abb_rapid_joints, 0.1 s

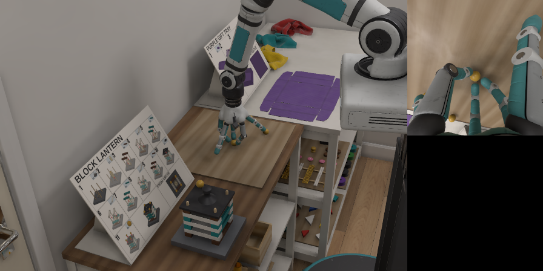R joints 22 63 100 0 18 18, 516 -184 34, 0 0 -100, 76 -64 0, 25, tips 0 -21 146, 109 -36 132, 12 16 147, -12 17 147, -112 -36 129. Torso joints 865. Base. Camera 230 1394 1074, 21 -82 -54, -98 -22 -5
MoveAbsJ [22.0,62.7,99.8,0.2,17.5,17.9], vmax, fine, tool0;
g_MoveTo 25.3;
Set_thumb [0.0,-20.9,146.4];
Set_index [109.3,-35.7,132.4];
Set_middle [12.0,16.4,147.2];
Set_ring [-12.0,16.8,146.7];
Set_little [-112.4,-36.4,129.4];
Set_torso [865.2];
Set_base [0.0,0.0,0.0];

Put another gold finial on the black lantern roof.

MoveAbsJ [22.0,64.0,99.0,0.3,16.8,17.9], vmax, fine, tool0;
g_MoveTo 16.9;
Set_thumb [0.0,-17.0,146.4];
Set_index [112.3,-36.9,128.7];
Set_middle [8.6,11.9,146.1];
Set_ring [-9.0,12.9,146.7];
Set_little [-111.7,-36.3,130.1];
Set_base [0.0,-0.1,0.0];
